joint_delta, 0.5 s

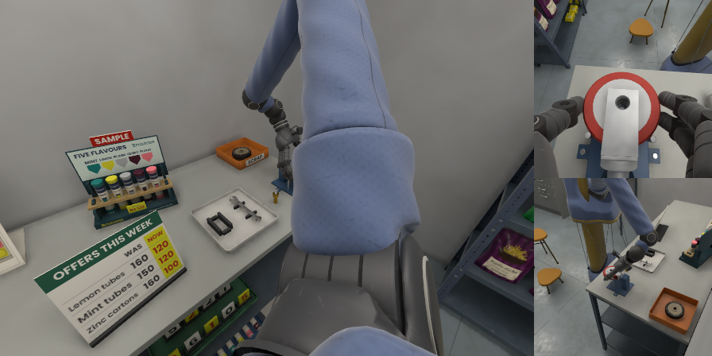R joints -27 134 -31 95 -70 52 12, 329 -821 100, -59 19 -79, 32 95 -1, 96, tips 0 -62 177, 15 56 178, -15 57 178. Torso joints 595. Base. Head -62 34. Camera 95 -87 579, 39 -73 -56, -88 -47 0

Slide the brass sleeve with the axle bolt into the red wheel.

R500500500500500500500513t500495500i500509500m500509500 E500500
